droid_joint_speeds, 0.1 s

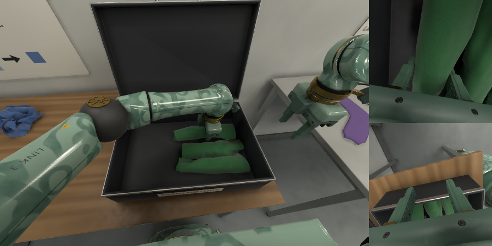R joints 108 81 -94 129 131 -113 -3, 371 -352 184, 0 0 -100, -100 4 0, 53. L joints 86 -15 -97 61 100 -95 17, 480 -141 39, 15 0 -99, -99 3 -15, 49. Torso joints 289. Base. Head -7 52. Camera 162 -10 517, 62 -7 -78, -12 -99 0

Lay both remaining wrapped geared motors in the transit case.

[0.00, 0.00, 0.00, 0.00, 0.00, 0.00, 0.00, 0.52, -0.04, -0.01, -0.02, -0.03, -0.04, 0.04, -0.02, 0.61, 0.000, 0.000, 0.000, 0.00, 0.00, 0.00]
